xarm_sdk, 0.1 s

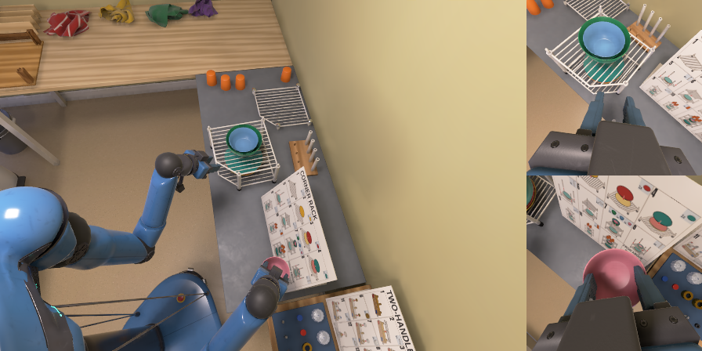R 507 7 1069, 39 27 -88, 57 -82 0, 63. L 454 433 1105, 60 23 -77, 36 -93 0, 34. Base. Camera 369 -51 1997, 24 37 -90, 91 -41 7
right.set_servo_cartesian([507.0, 7.3, 1069.3, 179.8, -28.0, 35.1])
right.set_gripper_position(566)
left.set_servo_cartesian([453.9, 433.2, 1105.0, 179.8, -39.9, 20.9])
left.set_gripper_position(306)
base.move(0.0, 0.0, 0.0)

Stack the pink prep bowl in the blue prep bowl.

right.set_servo_cartesian([507.0, 4.0, 1069.3, 180.0, -28.1, 35.0])
right.set_gripper_position(637)
left.set_servo_cartesian([453.9, 429.8, 1106.4, 180.1, -40.0, 20.8])
base.move(0.5, 4.4, -0.5)
